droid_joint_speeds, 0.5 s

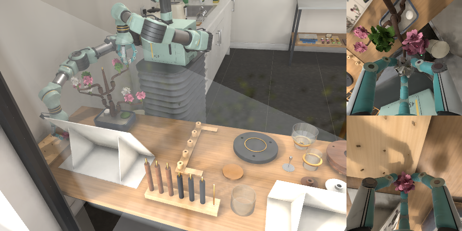R joints 84 29 -101 46 -111 91 2, 643 -319 786, 0 0 -100, -98 21 0, 36, tips 0 -25 147, 23 13 147, -23 13 146. L joints 113 -10 -73 107 -110 119 -13, 272 -127 1073, 9 -1 -100, -6 -100 0, 33, tips 0 25 146, 22 -13 146, -21 -12 146. Torso joints 303. Base. Camera 1267 715 1577, -71 -42 -57, -46 88 -8

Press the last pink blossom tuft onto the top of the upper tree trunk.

[0.20, 0.09, -0.05, 0.20, -0.01, 0.17, -0.02, 0.86, 0.000, 0.025, -0.010, -0.030, -0.017, -0.016, 0.030, -0.016, -0.016, 0.02, 0.00, 0.01, -0.01, 0.01, 0.01, -0.01, 0.70, -0.002, 0.043, 0.016, 0.046, -0.039, 0.025, -0.043, -0.024, 0.017, 0.000, 0.000, 0.000, 0.000]
